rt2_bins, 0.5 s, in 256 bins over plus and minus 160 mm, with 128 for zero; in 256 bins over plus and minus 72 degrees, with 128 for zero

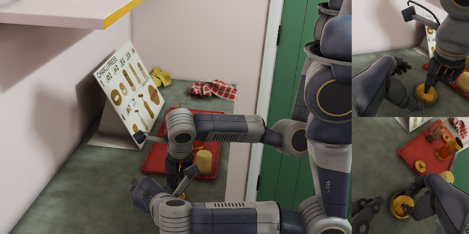R 437 42 842, -6 18 -98, 33 -92 -19, 22, tips 15 29 124, 24 65 125, 7 65 125, -10 41 64, -22 40 58. L 440 118 876, 1 -79 -61, -96 16 -23, 85, tips 15 3 124, 21 -97 126, 4 -97 125, -13 -97 122, -28 -98 106. Base. Camera 121 926 1511, 30 -85 -44, -94 -35 3

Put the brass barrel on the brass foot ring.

0 131 119 140 128 128 128 199 128 128 128 128 128 128 128 128 128 128 127 129 128 128 129 128 128 128 128 128 128 29 128 128 128 128 128 128 128 128 128 128 128 128 128 128 128 128 128 128
